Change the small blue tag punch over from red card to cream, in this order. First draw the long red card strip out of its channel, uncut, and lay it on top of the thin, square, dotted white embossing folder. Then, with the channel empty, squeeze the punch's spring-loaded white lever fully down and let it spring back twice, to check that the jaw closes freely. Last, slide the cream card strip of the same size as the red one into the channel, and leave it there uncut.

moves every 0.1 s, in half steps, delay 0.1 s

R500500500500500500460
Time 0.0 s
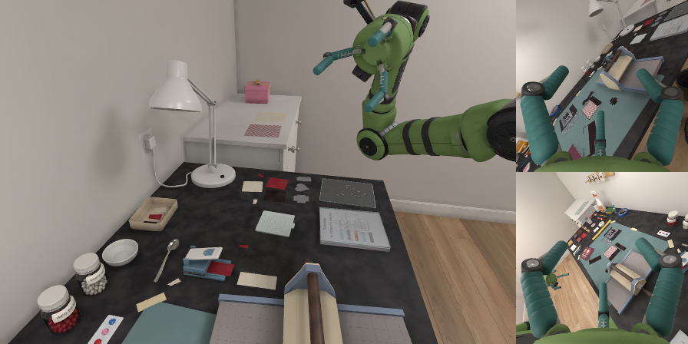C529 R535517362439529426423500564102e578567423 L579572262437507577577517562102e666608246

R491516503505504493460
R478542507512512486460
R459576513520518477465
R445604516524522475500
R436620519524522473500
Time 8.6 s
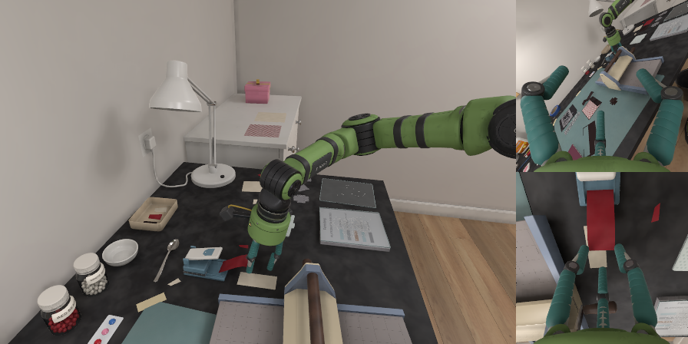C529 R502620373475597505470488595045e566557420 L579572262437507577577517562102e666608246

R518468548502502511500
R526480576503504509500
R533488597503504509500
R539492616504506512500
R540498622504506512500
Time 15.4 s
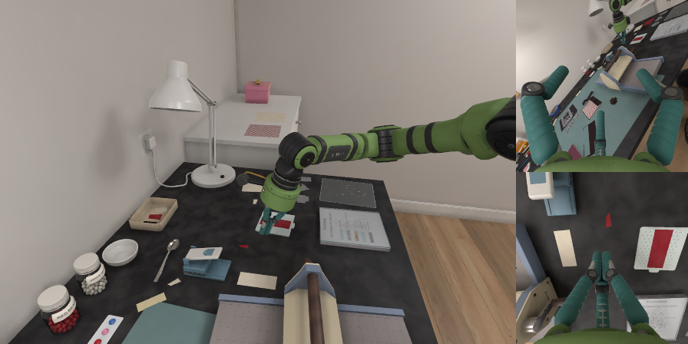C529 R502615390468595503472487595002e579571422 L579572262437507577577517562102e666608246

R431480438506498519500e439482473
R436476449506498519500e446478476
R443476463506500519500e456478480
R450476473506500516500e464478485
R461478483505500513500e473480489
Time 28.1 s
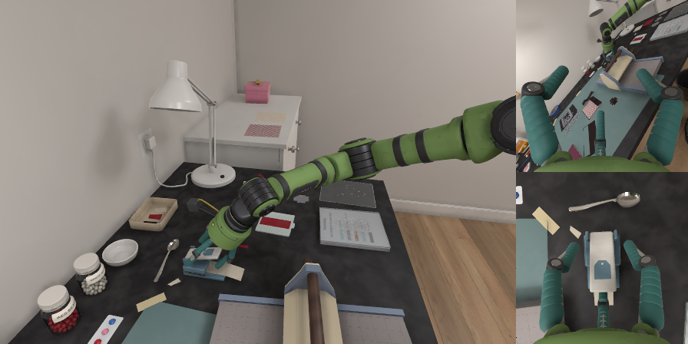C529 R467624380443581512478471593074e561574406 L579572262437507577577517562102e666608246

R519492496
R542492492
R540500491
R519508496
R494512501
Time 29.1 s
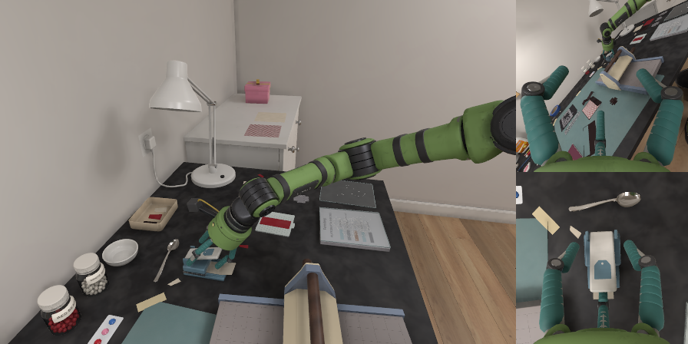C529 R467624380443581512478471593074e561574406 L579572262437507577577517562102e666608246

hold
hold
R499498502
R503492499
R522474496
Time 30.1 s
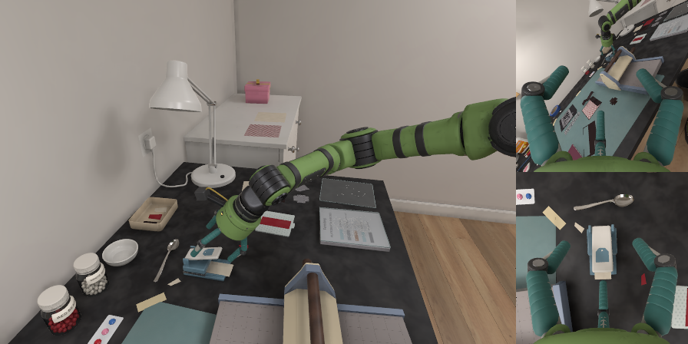C529 R477612378442580512479470593096e565564416 L579572263437507577577517562102e666608246

R540424491
R521460495
hold
R500498500
hold
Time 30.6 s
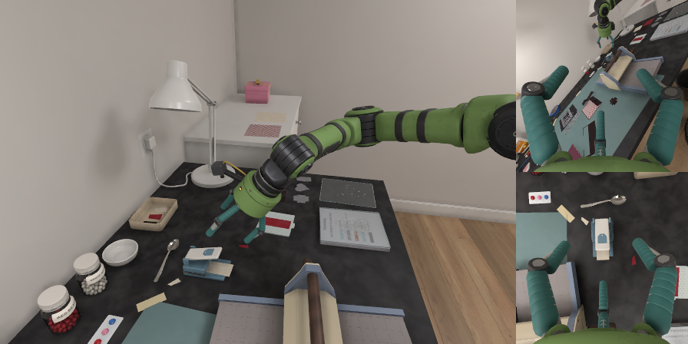C529 R483600377442581512479471593096e566558419 L579572262437507577577517562102e666608246

hold
hold
hold
hold
hold
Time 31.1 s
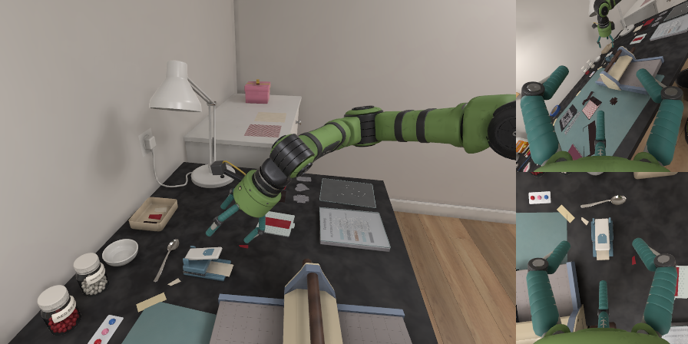C529 R483600377442581512479471593096e565557419 L579572262437507577577517562102e666608246

hold
hold
hold
hold
hold
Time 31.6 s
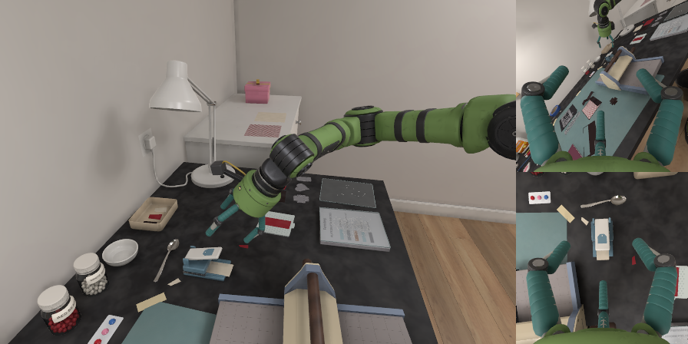C529 R483600377442581512479471593096e565557419 L579572262437507577577517562102e666608246

done
